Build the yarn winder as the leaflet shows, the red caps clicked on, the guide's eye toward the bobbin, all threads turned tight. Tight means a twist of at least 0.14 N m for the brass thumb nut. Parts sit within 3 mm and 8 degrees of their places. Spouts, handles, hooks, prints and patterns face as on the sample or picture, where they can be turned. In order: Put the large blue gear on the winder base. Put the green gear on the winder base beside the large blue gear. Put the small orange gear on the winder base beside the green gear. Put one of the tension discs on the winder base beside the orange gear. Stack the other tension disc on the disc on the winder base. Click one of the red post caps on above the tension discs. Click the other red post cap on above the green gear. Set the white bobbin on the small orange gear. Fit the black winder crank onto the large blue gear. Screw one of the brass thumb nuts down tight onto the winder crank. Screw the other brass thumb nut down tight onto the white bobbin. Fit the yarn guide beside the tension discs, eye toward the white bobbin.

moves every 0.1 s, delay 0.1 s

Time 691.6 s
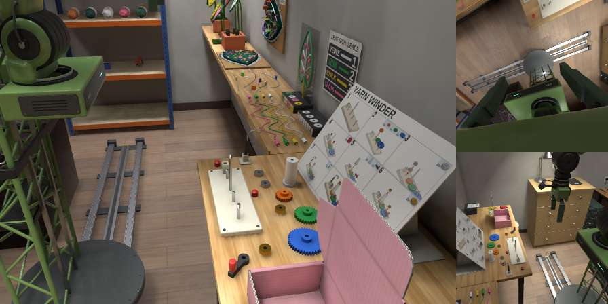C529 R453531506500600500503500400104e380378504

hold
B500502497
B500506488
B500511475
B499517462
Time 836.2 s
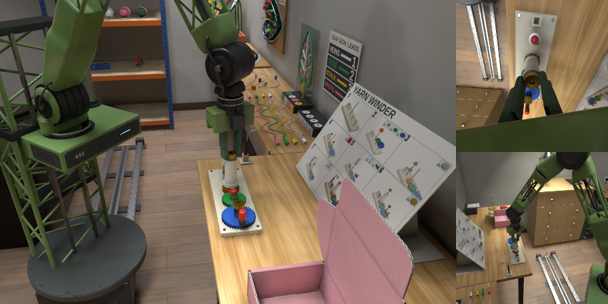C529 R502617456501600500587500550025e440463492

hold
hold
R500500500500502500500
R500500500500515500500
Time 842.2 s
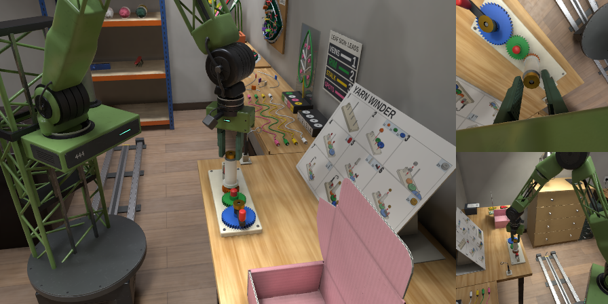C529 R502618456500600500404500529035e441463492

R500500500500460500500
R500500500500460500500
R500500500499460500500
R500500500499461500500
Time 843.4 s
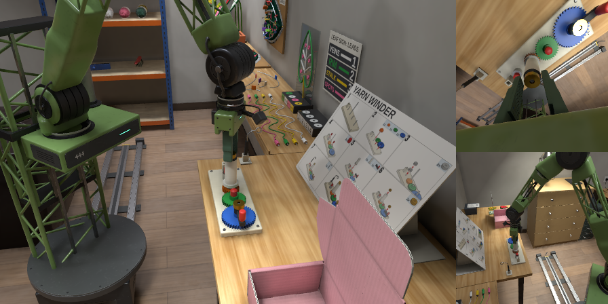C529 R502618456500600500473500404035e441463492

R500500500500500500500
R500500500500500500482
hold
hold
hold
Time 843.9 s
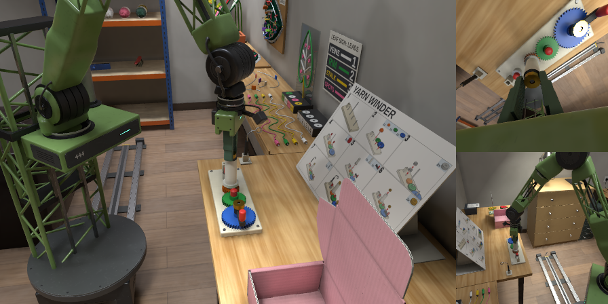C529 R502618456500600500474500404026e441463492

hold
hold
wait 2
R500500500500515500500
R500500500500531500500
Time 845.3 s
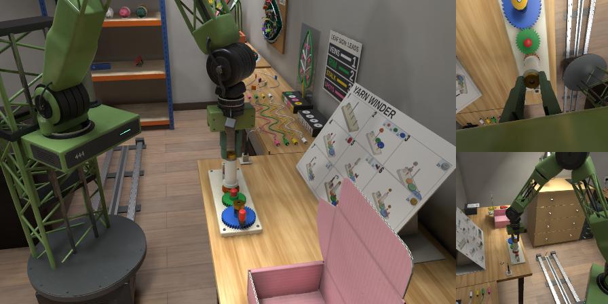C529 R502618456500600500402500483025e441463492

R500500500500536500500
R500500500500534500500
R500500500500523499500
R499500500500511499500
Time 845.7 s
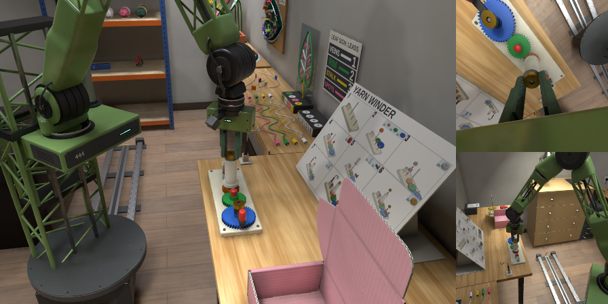C529 R502618456500600500406500533025e441463492

R499500500500506500500
R499500500500505500500
R500500500500505500500
R499500500500506500500
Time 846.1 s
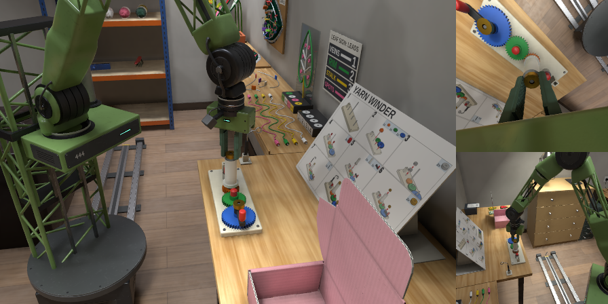C529 R502618456500600500409500542025e441463492

R499500500500509500500
R499500500500512500500
R499500500500510500500
R499500500500507500500
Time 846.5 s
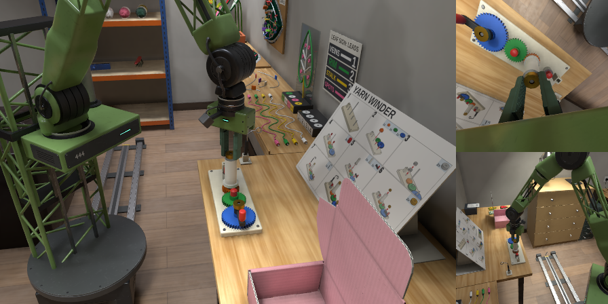C529 R502618456500600500416500554025e441463492

R499500500500506500500
R499500500500506500500
R499500500500505500500
R500500500500498500500
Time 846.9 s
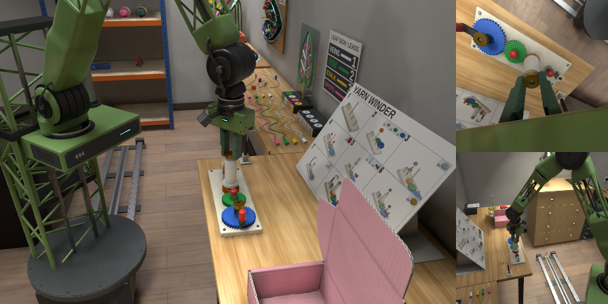C529 R502618456500600500421500562025e441463492

hold
hold
hold
hold
R500500500500504500500
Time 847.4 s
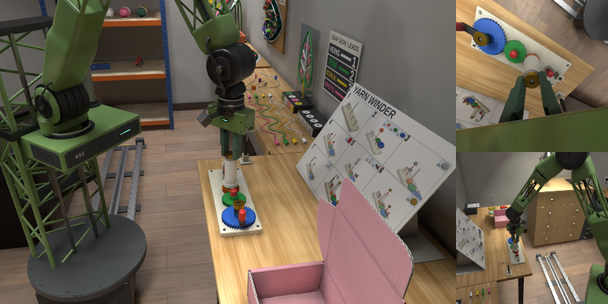C529 R502618456500600500420500560025e441463492

R500500500500508500500
R500500500500507500500
hold
hold
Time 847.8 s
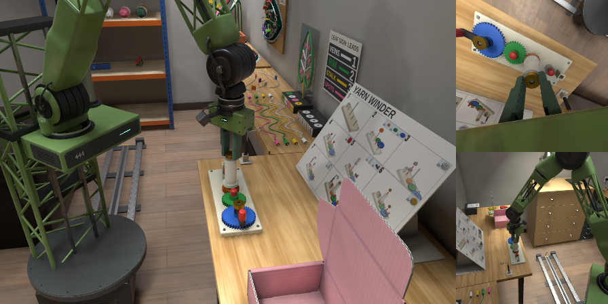C529 R502618456500600500425500566025e441463492

R500500500500501500510
hold
hold
hold
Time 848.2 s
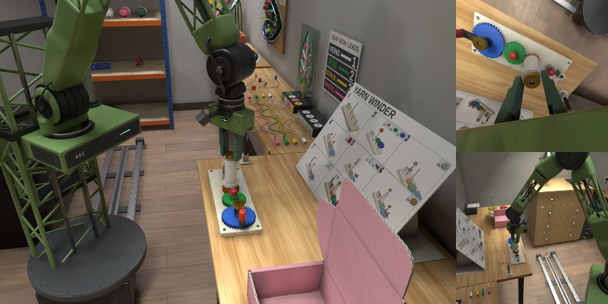C529 R502618456500600500425500566035e441463492

R500499500
R500494500
R500488501500498500493
R501485504500488500500
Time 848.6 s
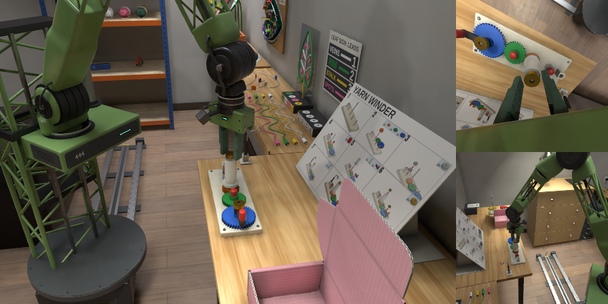C529 R502616456500600500425500566035e440463492

R503485508500477500500
R505489516501469500500
R507494522501466500500
R509498524501465500500
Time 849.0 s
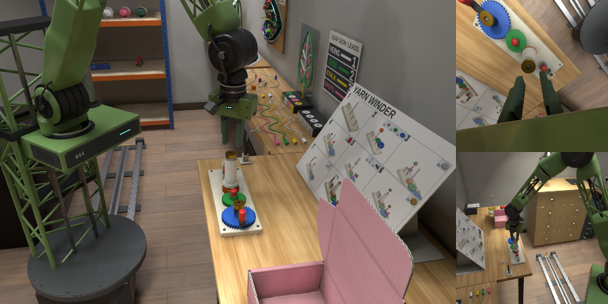C529 R503611461500600500406500534028e437460496

R509500525501464500500
R508502525501464500500
R507502525501464500500
R507502525501464500500
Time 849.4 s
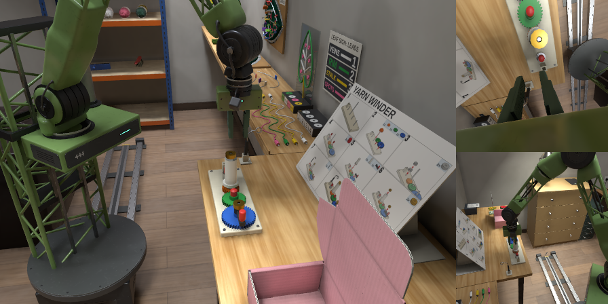C529 R507611472499600501402500481028e439459502

R508501525501464500500
R508502525501464501500
R507502524501465501500
R508502524501465501500
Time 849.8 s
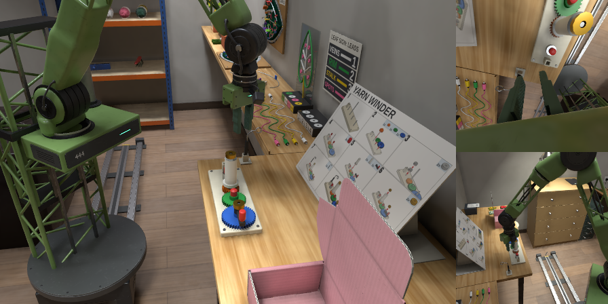C529 R510612483498600502427499432028e442459507

R507501524501464501500
R508502524501464501500
R508502524501465501500
R507504521500468500500
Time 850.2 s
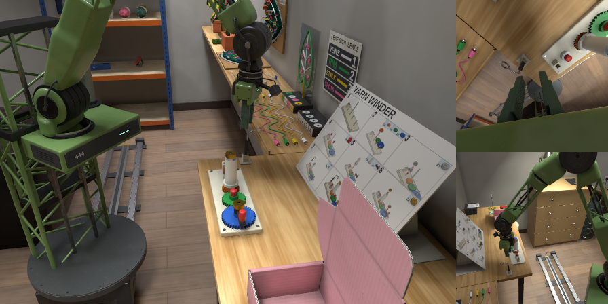C529 R514612493495600501472500404028e445460513

R506506518500471500500
R503506511500479501500
R502506505500488501500
R500503501500495500500
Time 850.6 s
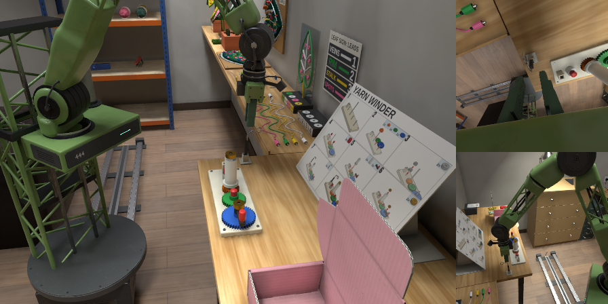C529 R516615500494600499511500401028e449462518

hold
hold
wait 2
R500502500501502500500
R499504500501505500500
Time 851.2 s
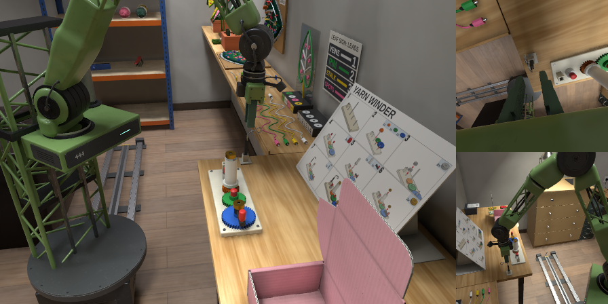C529 R516615500495600499512500401028e449462518

R499507500500510500500
R498510501500513500500
R498518500500512500500
R498525499500508500500
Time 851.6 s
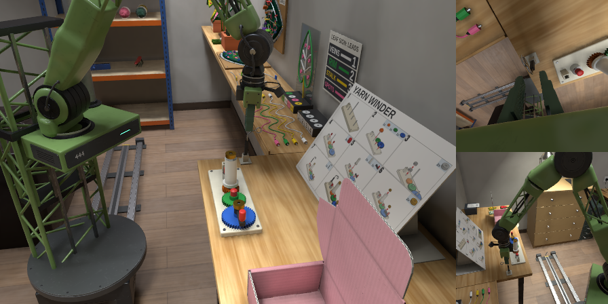C529 R515621500495600500495500400028e452464516

R499531500500504500500
R498533500
R498526500
R499515500
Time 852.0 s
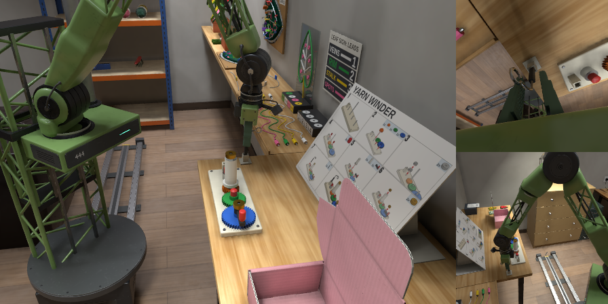C529 R514633500494600501491500400028e459469514

R500506500
hold
R500500500
R499500500500500500472
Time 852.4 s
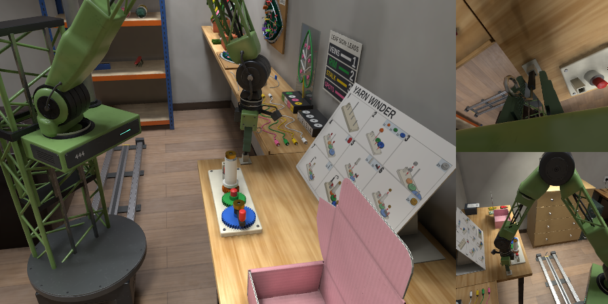C529 R514635500495600501491500400028e462471514

hold
R500500500
hold
hold
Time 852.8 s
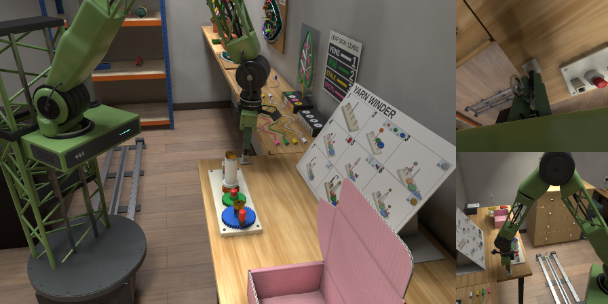C529 R514635500495600501491500400009e462471514

hold
hold
hold
R501493500
R501485500500502500500
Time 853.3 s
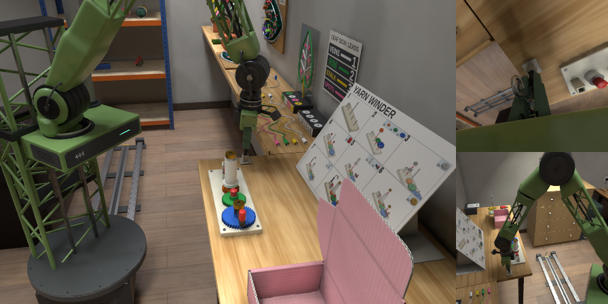C529 R514635500495600501492500400008e462471514

R501474499500508500500
R499467496500516499500
R493470488500527499500
R486478480499535499500
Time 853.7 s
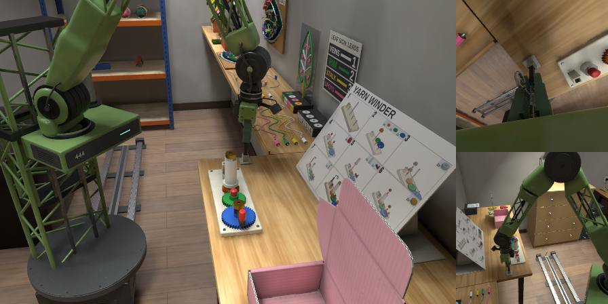C529 R514628500495600501481500402010e456467515

R483490476499538499500
R482496475499539499500
R481496475499538499500
R481496476498537499500
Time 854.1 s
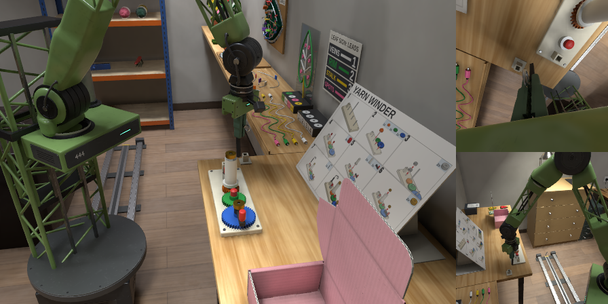C529 R507622490498600502432500427003e447462509

R483500478498535500500
R485504480499531500500
R491507487499522500500
R494507494498514501500
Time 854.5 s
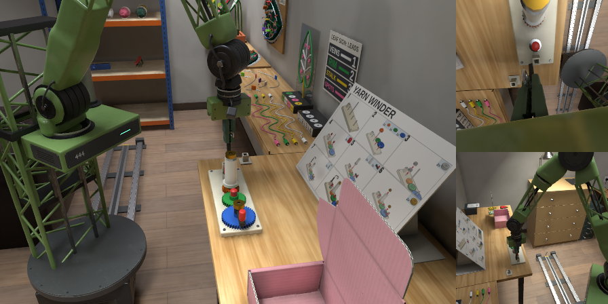C529 R500622480501600502403502475004e442461503

R496506498
R496504499499501503500
hold
hold
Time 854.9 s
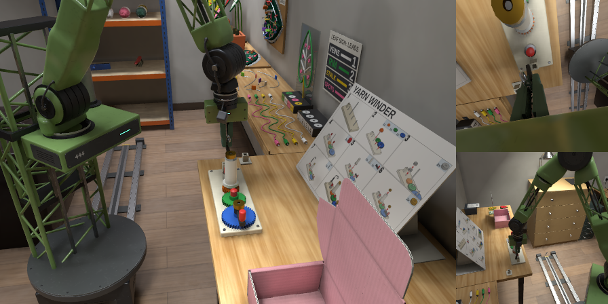C529 R499623479502600500401502484005e443461503

hold
R500501501
R503501501
R504499502
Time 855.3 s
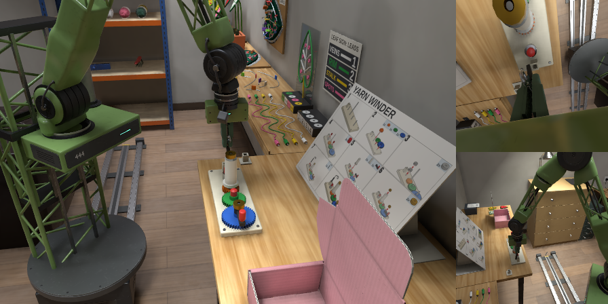C529 R500623479502600500401502484004e443461503

R504497502
R503492501
R502489501
R500489501
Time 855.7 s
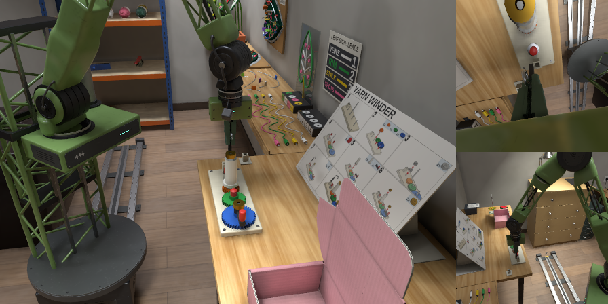C529 R501621479500600500401500484003e443461504

R500492500
R500495500
R500498500
hold
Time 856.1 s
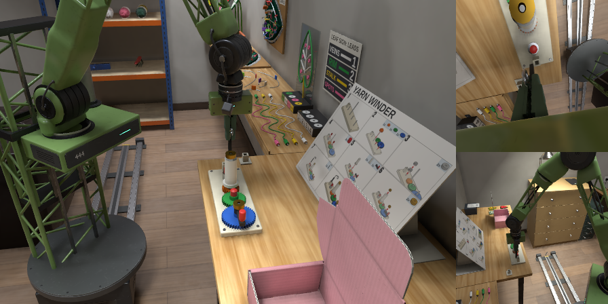C529 R501618479500600500401500484003e441459505

hold
hold
R499500500502500500500
R497501499503500500500
R495502497504500500500
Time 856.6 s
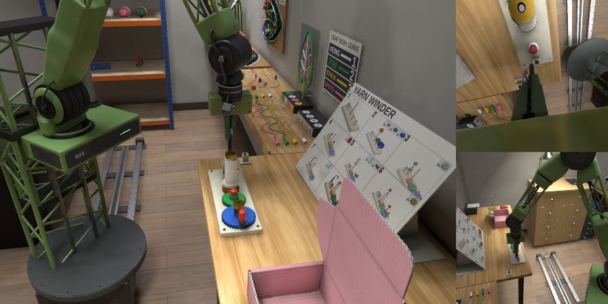C529 R501618479500600502401500483003e441459505

R493502497505500501500
R494501498504500501500
R496500499503500500500
hold
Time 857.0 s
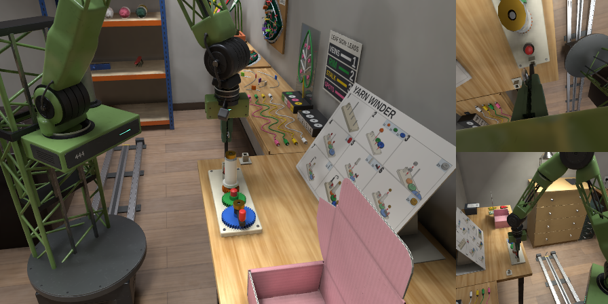C529 R499618478499600508401500483003e440460501

hold
R500500500
hold
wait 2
R500503499
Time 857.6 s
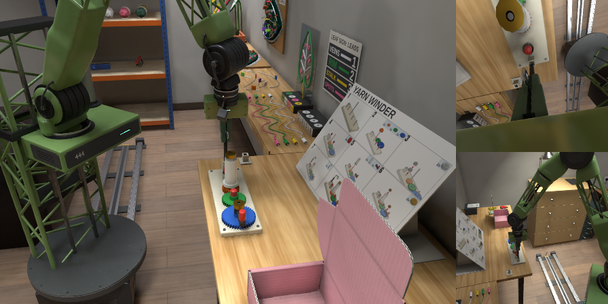C529 R498618478499600508401500483003e440460501

R499505499
R499506499
R500506500
R500509500
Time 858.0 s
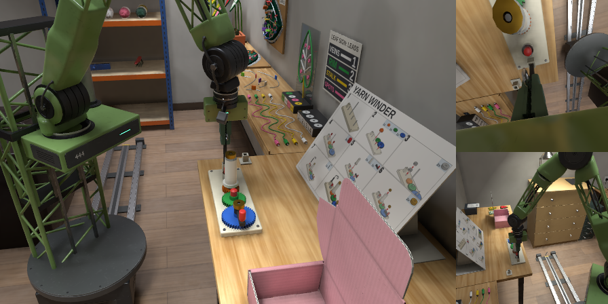C529 R498620478499600508401501483003e441461500

R500511500
R500512500
R500514500
R500513500
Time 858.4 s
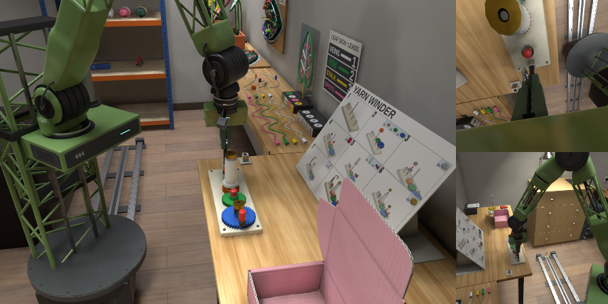C529 R498625478499600509401501483003e444463498

R500512500
R500512500
R500510500
R500509500
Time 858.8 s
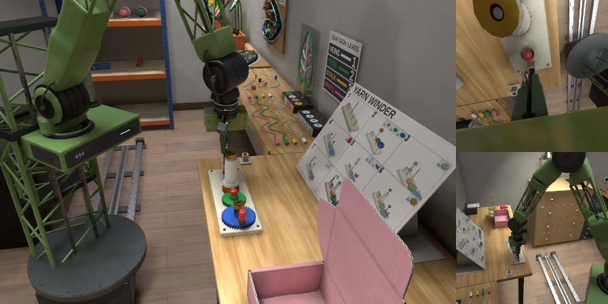C529 R498627478499600508401501483003e446464498

hold
hold
R500506500
R500504500
R500501500
R500499500
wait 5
R500499500500500500522
hold
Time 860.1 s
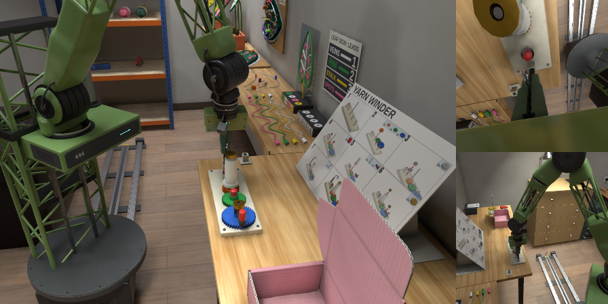C529 R498627478499600508401501483003e446464498

hold
hold
hold
hold
R500498500
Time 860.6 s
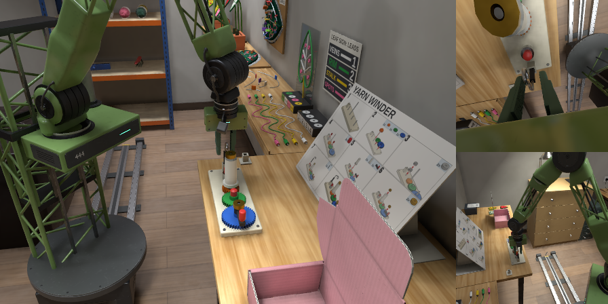C529 R498627478499600508401501483028e446464498

R500493500
R500485500
R500476500
R500466500500500500540
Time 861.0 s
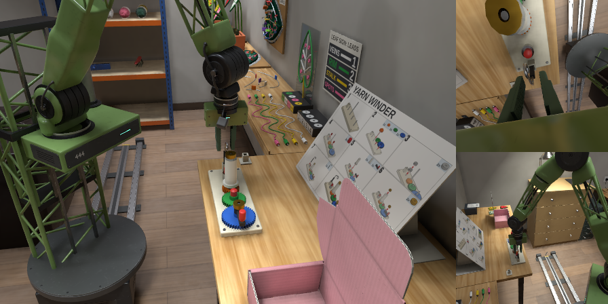C529 R498621478499600508401501483028e441461500

R500459500500500501540
R500459500500500501540
R500464500500500500531
R500472500
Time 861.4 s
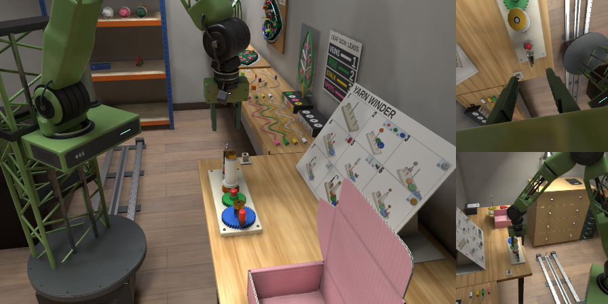C529 R498605478499600508401500483059e432455505

R500482500
R500491500
hold
hold
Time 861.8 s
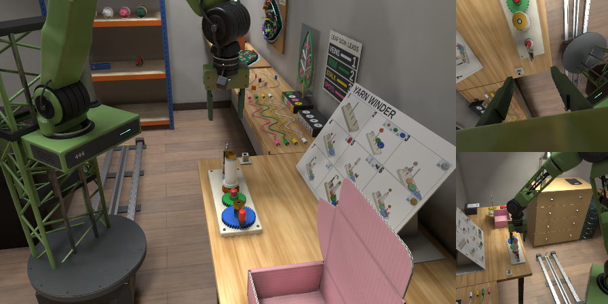C529 R498598478499600508401500483070e426452507

hold
hold
hold
hold
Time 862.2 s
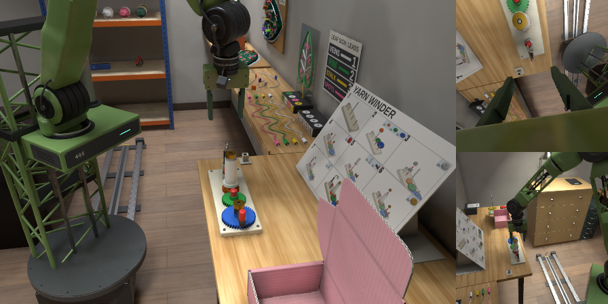C529 R498598478499600508401500483070e427452507

hold
hold
hold
hold
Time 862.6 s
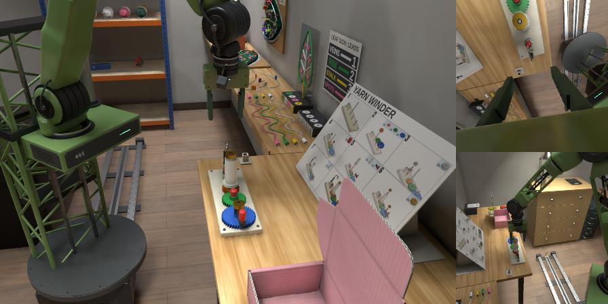C529 R498598478499600508401500483070e427452507

done
